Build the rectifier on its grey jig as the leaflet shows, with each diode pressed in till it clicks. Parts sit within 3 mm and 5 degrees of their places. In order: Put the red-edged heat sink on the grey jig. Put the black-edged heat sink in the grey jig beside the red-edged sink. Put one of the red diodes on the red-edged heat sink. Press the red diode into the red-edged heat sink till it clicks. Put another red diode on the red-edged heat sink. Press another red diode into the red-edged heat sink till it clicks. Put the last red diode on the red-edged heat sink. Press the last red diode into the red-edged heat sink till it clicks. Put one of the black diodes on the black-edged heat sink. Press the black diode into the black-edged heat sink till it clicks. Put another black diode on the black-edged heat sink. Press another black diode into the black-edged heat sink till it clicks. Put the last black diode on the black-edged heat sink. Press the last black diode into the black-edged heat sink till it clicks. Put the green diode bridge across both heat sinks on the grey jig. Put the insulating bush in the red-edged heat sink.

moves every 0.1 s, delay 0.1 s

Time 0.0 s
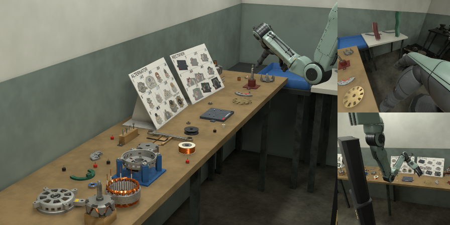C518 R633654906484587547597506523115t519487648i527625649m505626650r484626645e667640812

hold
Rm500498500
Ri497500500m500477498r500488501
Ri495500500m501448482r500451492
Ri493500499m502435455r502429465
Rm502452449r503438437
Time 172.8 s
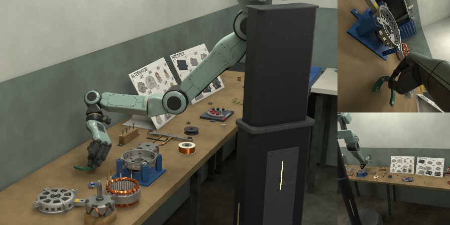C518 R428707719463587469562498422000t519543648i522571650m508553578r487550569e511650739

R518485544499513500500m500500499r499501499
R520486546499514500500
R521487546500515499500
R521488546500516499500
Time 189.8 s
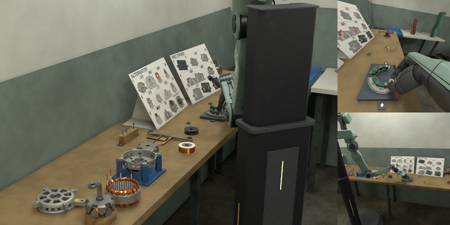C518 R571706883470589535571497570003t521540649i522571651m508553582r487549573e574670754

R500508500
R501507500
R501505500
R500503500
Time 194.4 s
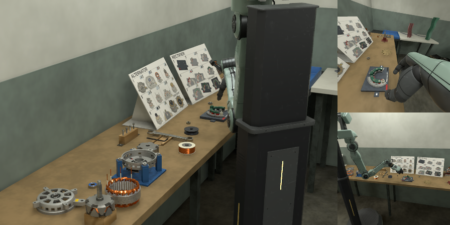C518 R572683866470589534571497570038t519517648i520595650m508552590r487548580e574673745

done
